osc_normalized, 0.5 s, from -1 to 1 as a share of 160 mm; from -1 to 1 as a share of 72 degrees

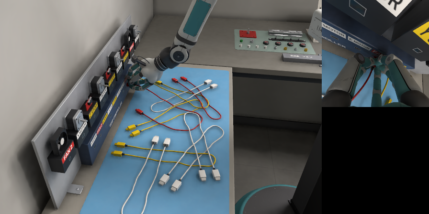R 704 -332 57, 71 -30 -64, -56 -79 -26, 3, tips 0 -7 142, 7 -2 141, 6 7 142, -2 13 144, -11 -8 144. Camera 723 708 688, -10 -80 -59, -99 14 -1

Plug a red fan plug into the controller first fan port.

[-0.061, 0.018, -0.008, -0.006, -0.017, -0.001, 0.96, 0.000, -0.125, 0.137, 0.137, -0.045, 0.216, 0.086, 0.120, 0.225, -0.084, 0.115, 0.226, -0.130, -0.055, 0.227]
